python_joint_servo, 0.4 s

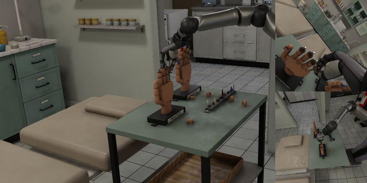R joints 123 29 65 86 -92 -64 59, 601 -58 1073, 0 -1 -100, 100 -2 0, 11, tips 12 28 104, 20 52 105, 5 52 105, -8 36 47. Torso joints 755. Base. Camera -180 1204 1468, 57 -76 -31, -81 -58 -8
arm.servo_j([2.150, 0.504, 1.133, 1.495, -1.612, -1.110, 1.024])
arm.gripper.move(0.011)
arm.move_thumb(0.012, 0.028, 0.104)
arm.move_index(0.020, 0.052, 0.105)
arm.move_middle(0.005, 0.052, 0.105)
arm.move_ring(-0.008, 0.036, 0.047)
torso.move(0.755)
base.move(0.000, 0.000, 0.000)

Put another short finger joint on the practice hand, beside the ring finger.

arm.servo_j([2.098, 0.518, 1.106, 1.544, -1.689, -1.058, 1.094])
arm.gripper.move(0.000)
arm.move_thumb(0.013, 0.038, 0.101)
arm.move_index(0.019, 0.046, 0.103)
arm.move_middle(0.005, 0.047, 0.103)
